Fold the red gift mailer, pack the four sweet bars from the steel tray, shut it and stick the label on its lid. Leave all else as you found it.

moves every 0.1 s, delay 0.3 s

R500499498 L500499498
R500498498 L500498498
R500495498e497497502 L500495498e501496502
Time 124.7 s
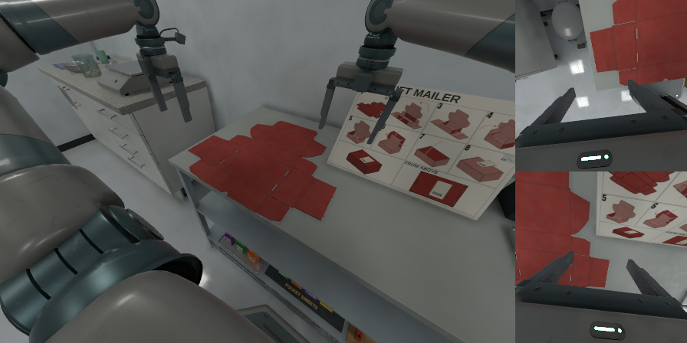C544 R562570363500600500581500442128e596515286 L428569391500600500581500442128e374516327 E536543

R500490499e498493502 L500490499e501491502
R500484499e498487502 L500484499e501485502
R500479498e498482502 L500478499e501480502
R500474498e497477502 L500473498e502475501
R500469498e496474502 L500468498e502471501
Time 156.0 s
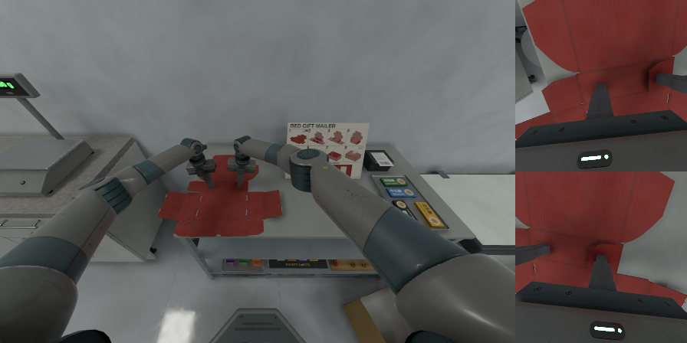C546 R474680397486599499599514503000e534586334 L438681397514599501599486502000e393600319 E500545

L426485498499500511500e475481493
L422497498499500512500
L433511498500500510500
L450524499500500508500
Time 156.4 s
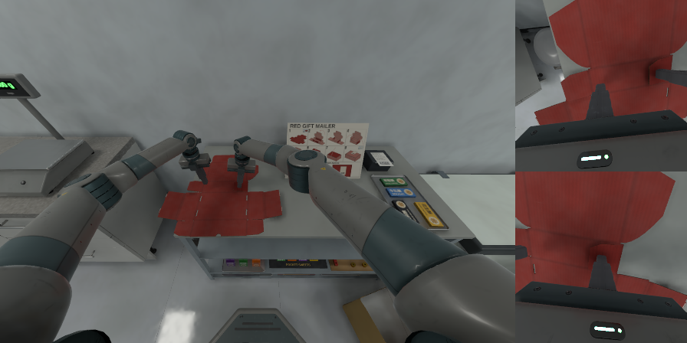C546 R474680398486599499599514503000e533587334 L428671397510600501600490502000e387595319 E500545

L471529499
L486525499
L495515500
hold
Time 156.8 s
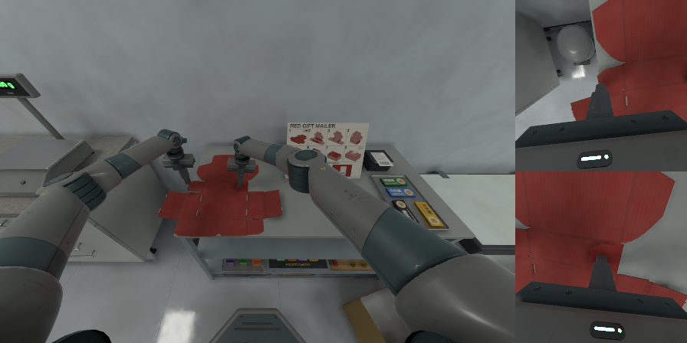C546 R474680398486599500599514503000e533587334 L407673396499600501600501502000e381592316 E500545

hold
hold
hold
hold
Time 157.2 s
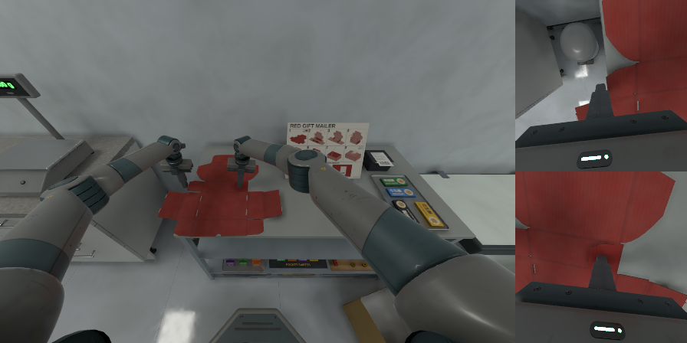C546 R474680398486599499599514503000e533587334 L403679396497600500600503502000e382595315 E500545

hold
L502500500
L502500501
hold
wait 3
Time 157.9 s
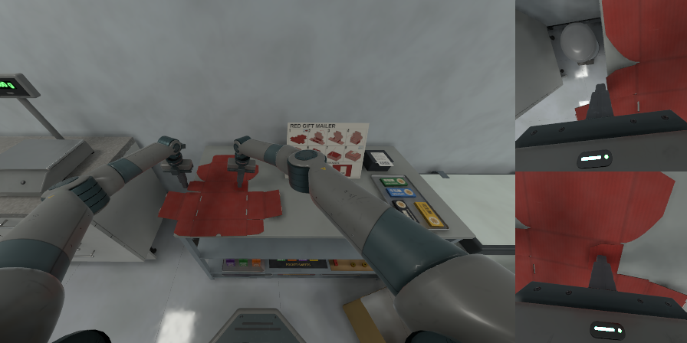C546 R474680398486599499599514503000e533587334 L403679396497600501600503502000e382595315 E500545

L506498500
L512496500
L516491500
L516485500
L520481499
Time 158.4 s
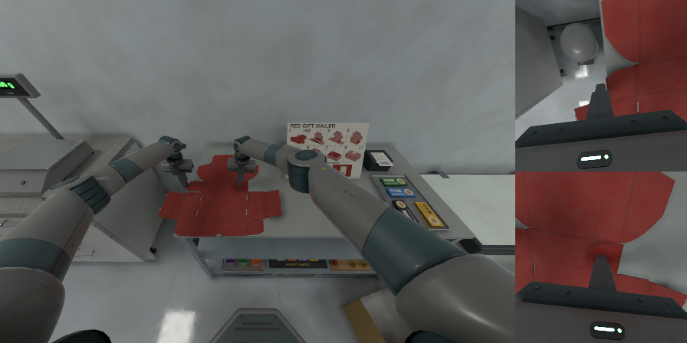C546 R474680398486599499599514503000e533587334 L404679396497600501600503502000e383595316 E500545

L523479499
L528479499500500497500
L532481499500500495500
L536485500500500493500e507497506
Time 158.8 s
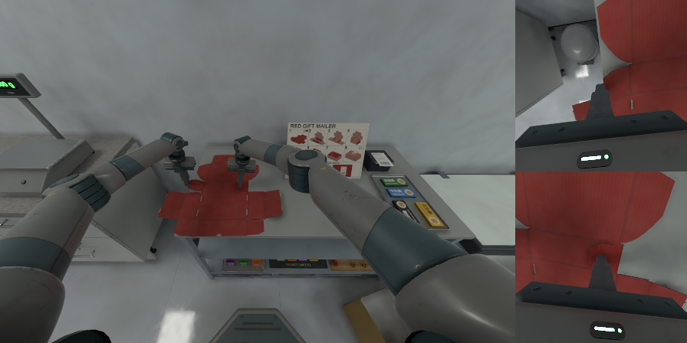C546 R474680398487599499599513503000e533587334 L407674397496600501600504503000e383594317 E500545

L538491500499500492500e509498506
L535494501500500491500
L535497500500500489500
L535504500500500490500
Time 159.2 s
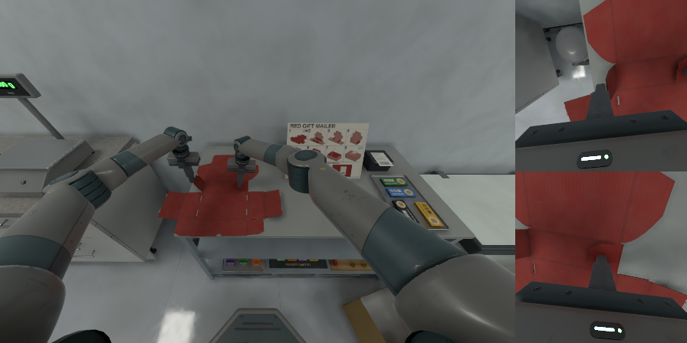C546 R474680398486599500599514503000e533587334 L416669397500600501600500503000e384592318 E500545

L536510500500500491500
L533517500
L529522500
R500504499 L522528500
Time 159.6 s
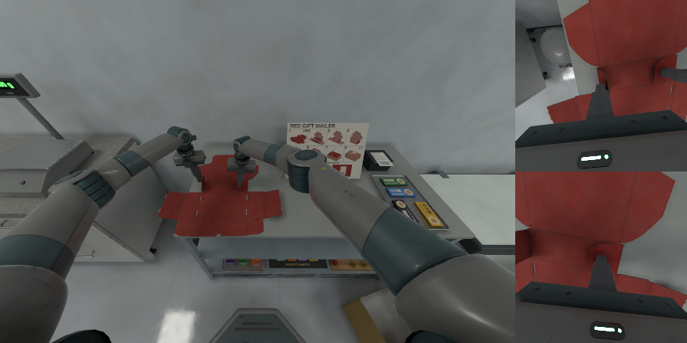C546 R474680398486599499599514503000e533587334 L427668397510599501599490503000e386593319 E500545

R500502499 L517532500
R503502500 L514525500
R509502500 L515515501
R522502502e519499505 L524505503500501500500
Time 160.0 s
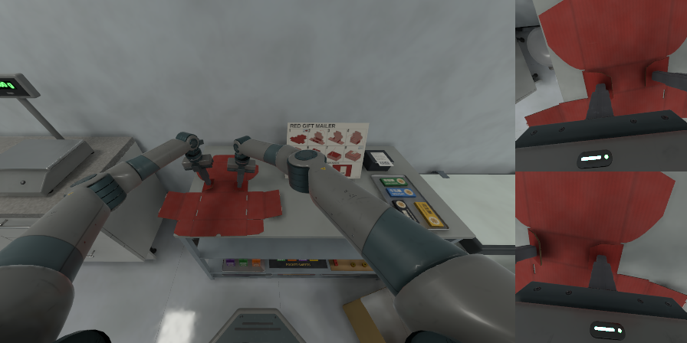C546 R474680398486599499599514503000e533587334 L435675397514599501599486503000e390597320 E500545

R536502503500501500500e532497508 L536503505
R547502505 L548503507500502500500
R553502506500502500500 L553503508
R552502506 L553503508
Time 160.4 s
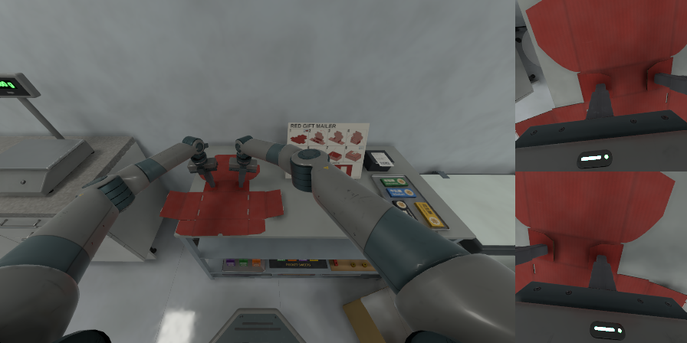C546 R477680399486599500599514503000e536586334 L441680398514599501599486503000e395600321 E500545

R547502505 L548503506500501500500e541499514
R537502503500501500500 L537503504
R526502502 L526503502
R516499500 L516500501
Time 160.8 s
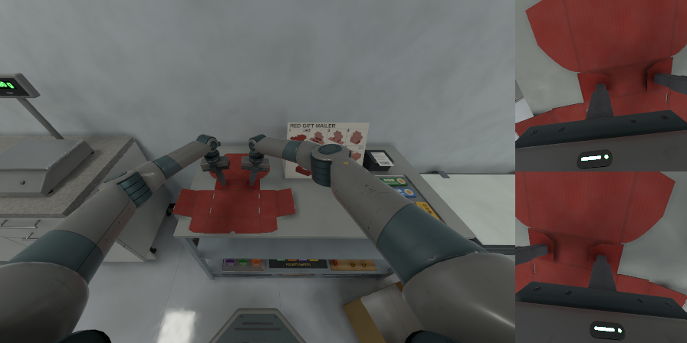C546 R491680401486599500599514501000e549584337 L455679401514599500599486501000e405600325 E500545

R509496500 L509497500
R504495499
L502496499
hold
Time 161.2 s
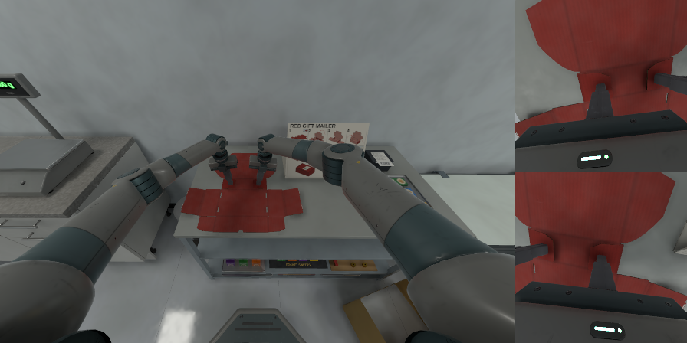C546 R499680402486599500599514501000e558584338 L463680402514599500599486501000e413600328 E500545

L500497498
hold
hold
hold
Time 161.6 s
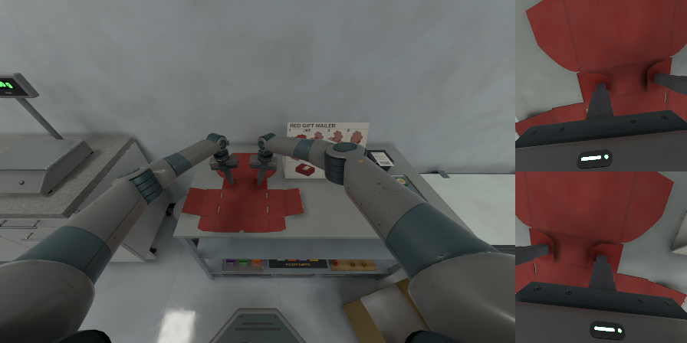C546 R500679401486599500599514501000e559583337 L463679402514599500599486501000e413599327 E500545

hold
L500499498
L499499497
hold
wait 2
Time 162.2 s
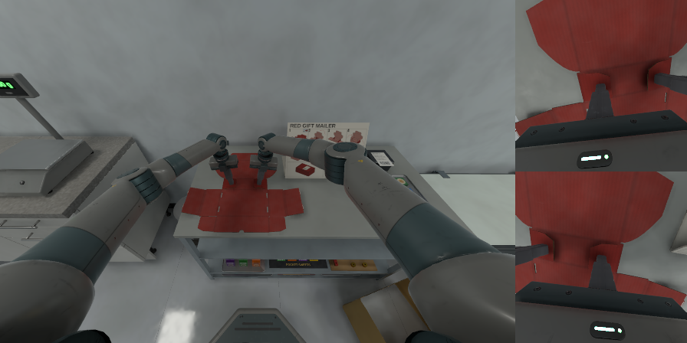C546 R500679401486599500599514501000e559583337 L463679402514599500599486501000e413599327 E500545

hold
R504489499500500504500 L496488499500500496500
R509478499500500507500 L492478499500500493500
R516469499 L485470499
R521467498500500503500e531481501 L480468498500500498500
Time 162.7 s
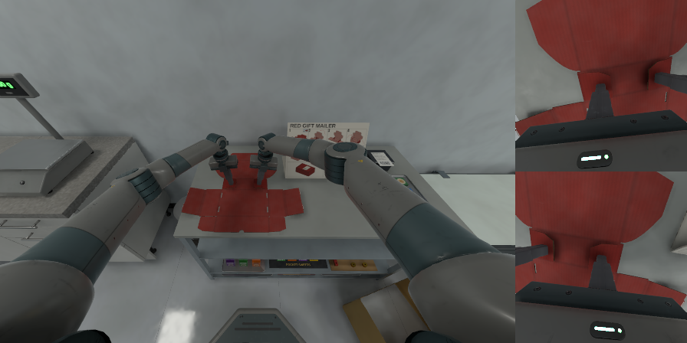C546 R500679401486599500599514501000e559583337 L463679401514599500599486501000e412599327 E500545

R527469498500500498500e523478502 L474469498500500502500
R530470497500500495500 L472470499501501505500
R525464494500497496500 L478465497502505503500
R515459486501492499500 L490460495504511499512
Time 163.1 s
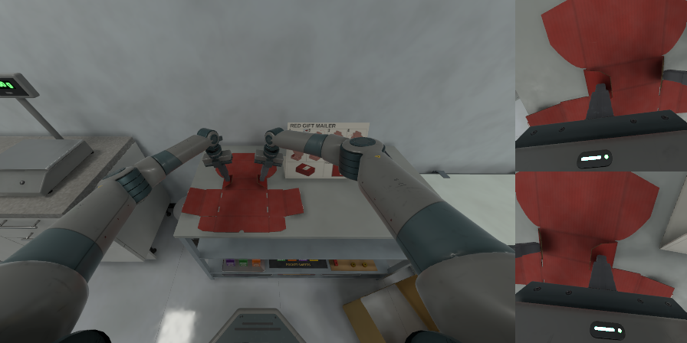C546 R504670401481598500598519501000e568579338 L458670401519598500598481501000e406597326 E500545

R504466467503478500500 L504465492508524495500
R495479446504465500500e531483495 L516476488512537492520e481496493
R489492429506454498500e529488494 L524488485515546491500
R487498422506449498500e523490495 L527494484516550491509
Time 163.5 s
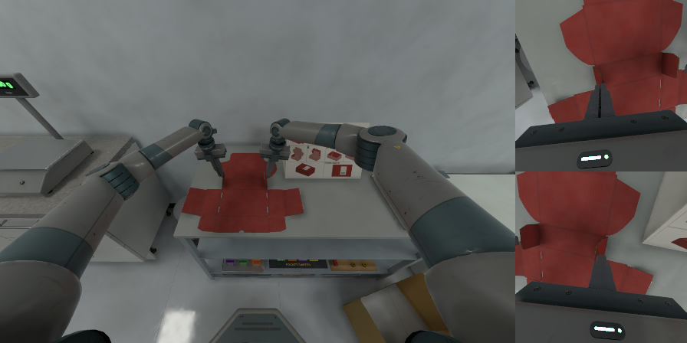C546 R511660399484599500599516505000e577571338 L452660400517598502598483494012e399593325 E500545

R485501420506447497500e516494496 L528497483517551491500
R484503420506447497500e508496498 L528498482518552491512
R480507420506448497500e497499501 L529499481518552491500
R477513420505450497500e488503503 L531502479518552491507
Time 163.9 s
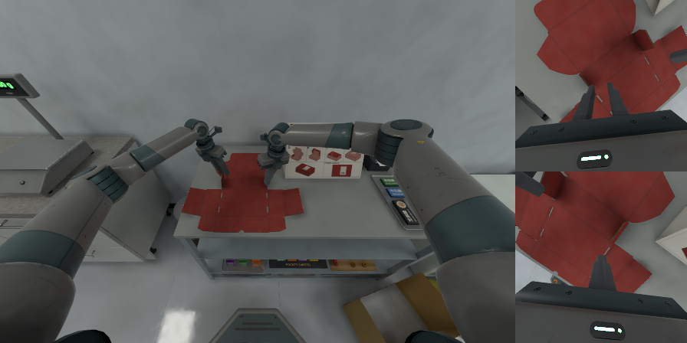C546 R508657379486599500586512550000e587566337 L459656397528596506582480447031e392592322 E500545

R471520424503454497500e475508506 L534508478517550492500
R468526428502459497500 L537517476516546492500
R465531434501464497500 L540535476512535494500
R466536440500469497500 L539549477508522496500
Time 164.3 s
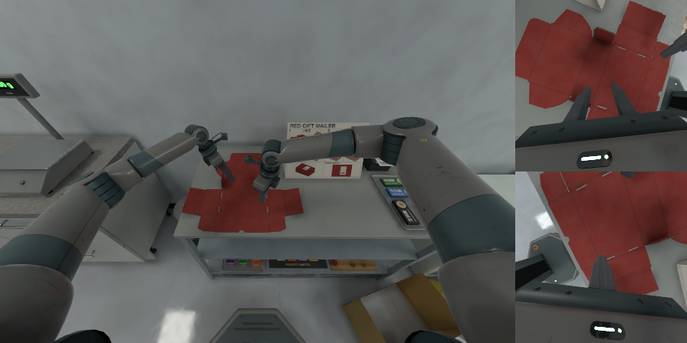C546 R502659355489599500546505589000e589565337 L468656391540591505539488409050e390595320 E500545

R473541455500477497500 L531557482504511498500
R482545470500485498500 L520557489
R491539485 L510546494
R497529493 L505533496
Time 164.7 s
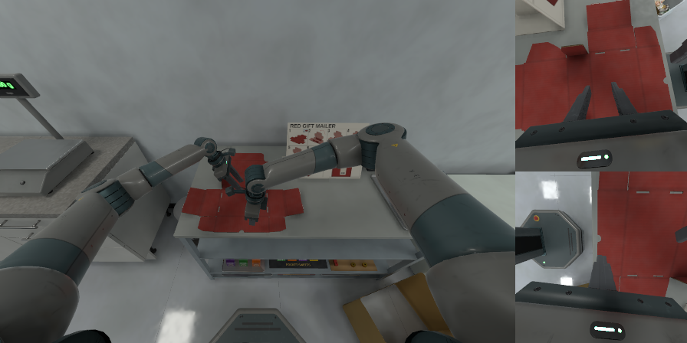C546 R492669335493600498509503600000e577570339 L480667385547588501503499400050e394602318 E500545

R500517497 L502518498
hold
hold
hold
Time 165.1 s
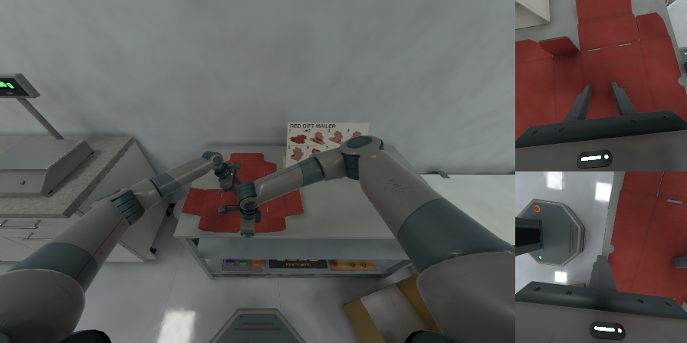C546 R489681330495600497500503600000e569579338 L484680383548588500500500400050e399610316 E500545

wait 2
R500500505e500497501
R501500510500499501500e500496501
R501500514
R501500515501500500500
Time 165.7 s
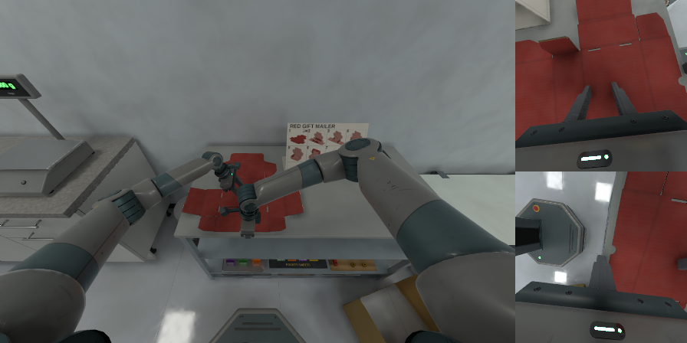C546 R488682331495600498500502600000e569581339 L484680384548588500500500400050e399611317 E500545

R501499511505500501500
R501497509511500502500
R501494508518500503500
R500490507522500505500
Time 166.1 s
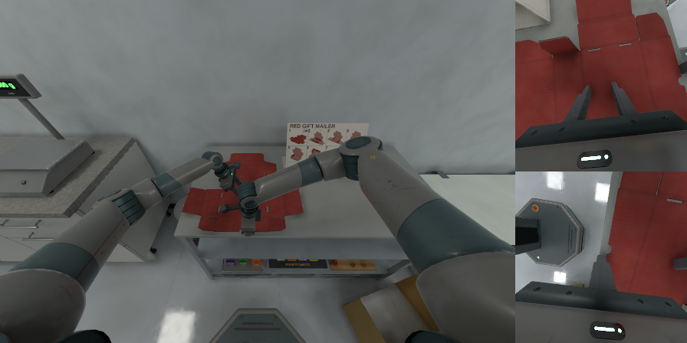C546 R488682333495600497499503600000e569579340 L484680384548588500500500400050e400611318 E500545

R500485507518500507500
R500481507511499508500
R500477509505498510500
R500475512503498511500
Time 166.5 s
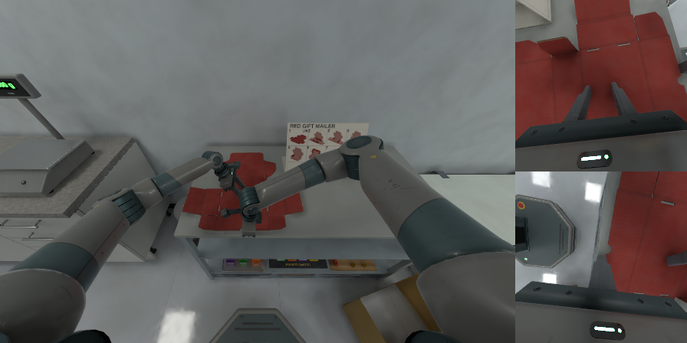C546 R489681334493599511499489599000e570579339 L483680385548588501501500400049e400610317 E500545

R500473515501498512500
R500473519499498513500
R501475523497498513500e535482495
R501477527495498512500
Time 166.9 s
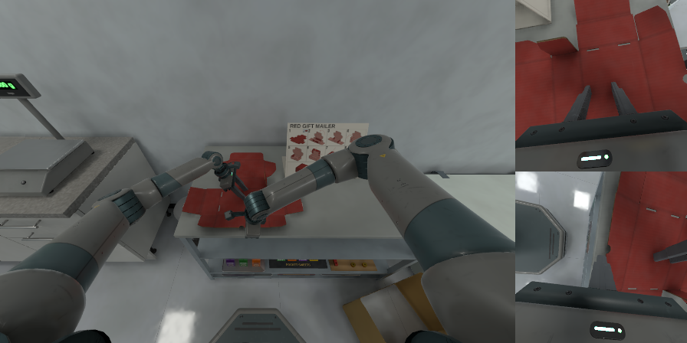C546 R489676335483597519499481598000e576577339 L483680385548588501501501400049e400611317 E500545

R501482532493499509500
R501486535492500505500
R501493538493501502500
R500498537494501501500
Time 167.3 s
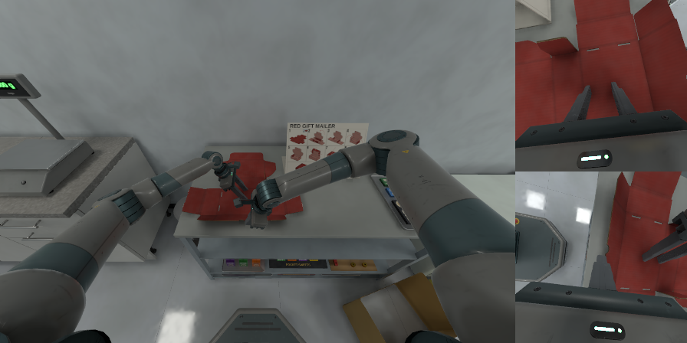C546 R488668340470594514499485599000e587572338 L483680385548588501501501400049e399610318 E500545

R500503536
R501507534
R501511531
R501515528
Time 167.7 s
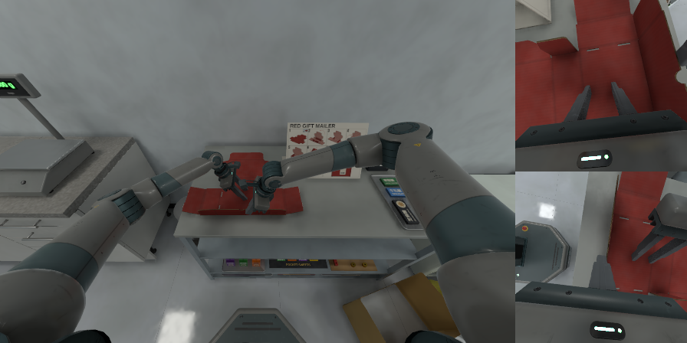C546 R488665350466594506499494600000e589568337 L483680385548588501501501400049e399610317 E500545

R501518524e490512501
R501519520e490510501
R501515513e491509501
R501510507
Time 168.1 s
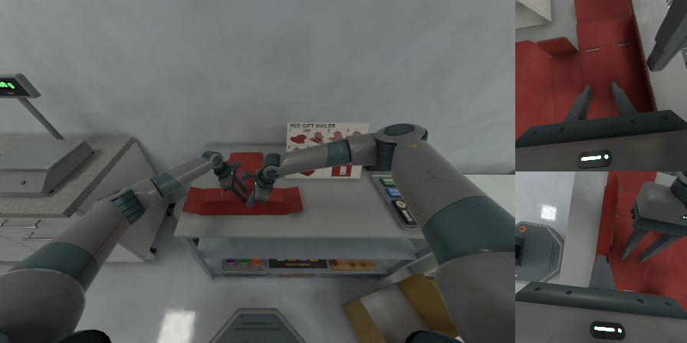C546 R488667360465594504499495600000e587569338 L483680384548588501501501400049e399610317 E500545

hold
hold
hold
hold
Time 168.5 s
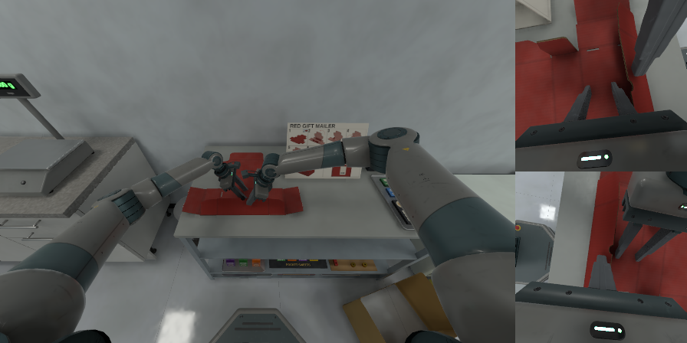C546 R488671365465594504499495600000e585572338 L483680384548588501501501400049e399610317 E500545

hold
hold
hold
hold
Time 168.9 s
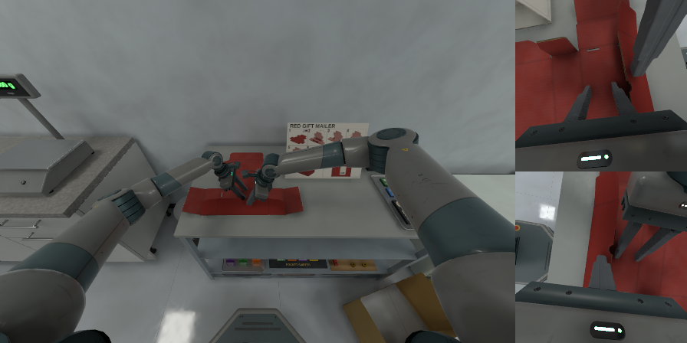C546 R488672365465594505499495600000e585572338 L483680385548588501501501400049e399610317 E500545

hold
hold
R501494495
R501486488500499499500
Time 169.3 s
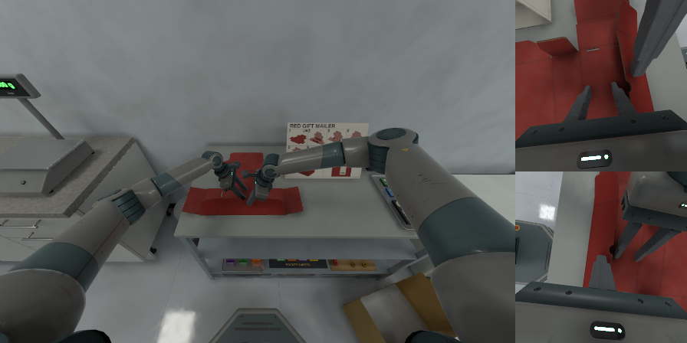C546 R488672365465594505499495600000e585572338 L483680384548588501501501400049e399610317 E500545

R501480478
R501479469
R501482462503500500500 L502506498
R501485458505500501500 L501499501500499501500
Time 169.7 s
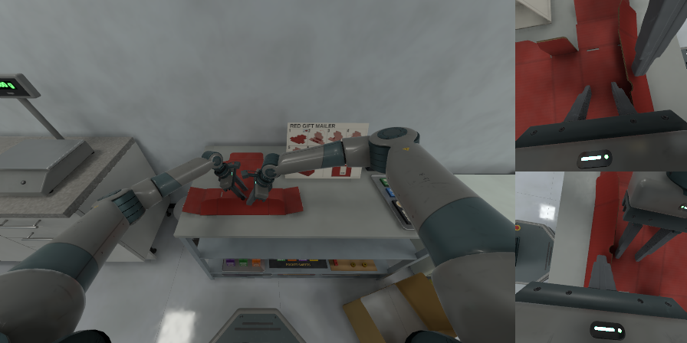C546 R488670364465594505499495600000e585571338 L483680384548588501501500400049e399610317 E500545

R501484462505500501500e510491498 L495479501
R503479469504500500510e507487499 L488455501
R511478477504501497507e508483499 L479435497501499501500e471468504
R521481483505502495513e510482498 L470431489502499503496
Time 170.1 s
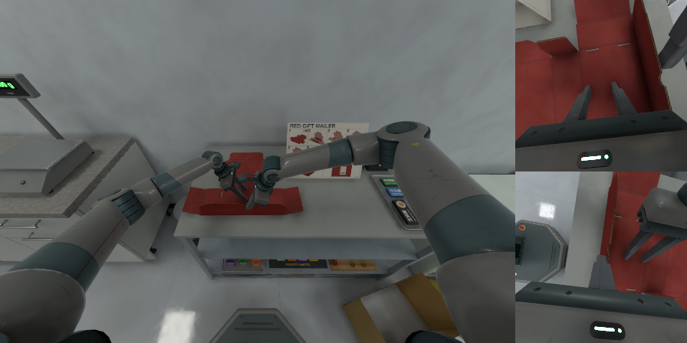C546 R489665354466594507498492600000e588567337 L483680384547588500501500400049e399610317 E500545

R533489491506502491500 L460447475505498508500
R543497498507503489507 L450468462508497514497
R549502504507504488500 L444489452511496518500
R551504506507504487507 L441500446512496520496
